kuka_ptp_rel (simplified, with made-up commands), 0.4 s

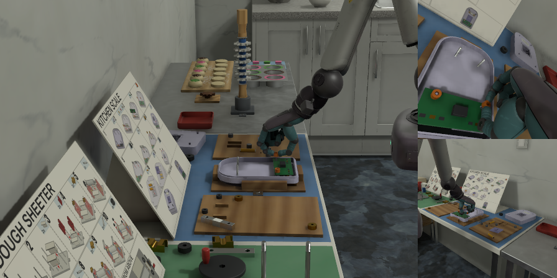R joints 2 26 23 135 -133 26 144, 440 105 45, 5 0 -100, 100 1 5, 1, tips 17 34 106, 19 57 108, 7 44 67, -10 42 60, -21 40 54. Torso joints 638. Base. Camera 60 1636 641, 33 -89 -33, -94 -34 -2

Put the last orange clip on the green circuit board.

PTP_REL {A1 0.64, A2 0.09, A3 0.32, A4 0.11, A5 -1.18, A6 -0.09, A7 0.54}
GRIP(0.0)
SET_middle({middle_x 0.0, middle_y 0.5, middle_z 1.2})
SET_little({little_x -0.4, little_y 0.0, little_z 1.1})
